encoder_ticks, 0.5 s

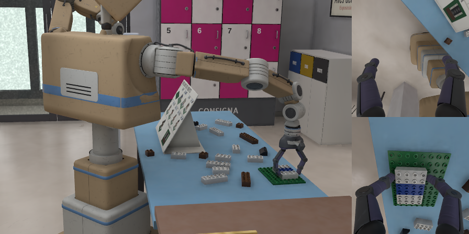R joints 83 52 -117 45 -62 19 -48, 395 -579 31, 0 0 -100, -73 69 1, 63, tips 0 -39 145, 0 41 146. L joints 146 32 -125 129 -60 33 -88, 307 238 296, 0 0 -100, 0 -100 0, 126, tips 0 75 146, 0 -74 147. Torso joints 482. Base. Camera -1106 -1143 629, 78 57 -24, 59 -80 1
2997,2644,719,2565,1346,2263,1506,63,0,-39,145,0,41,146,3711,2409,625,3511,1367,2428,1042,126,0,75,146,0,-74,147,482,0,0,2048

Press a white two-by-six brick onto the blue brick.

3072,2734,778,2808,1268,2142,1598,109,0,-62,145,0,63,146,3711,2410,625,3512,1367,2427,1042,126,0,75,146,0,-74,147,482,0,0,2048
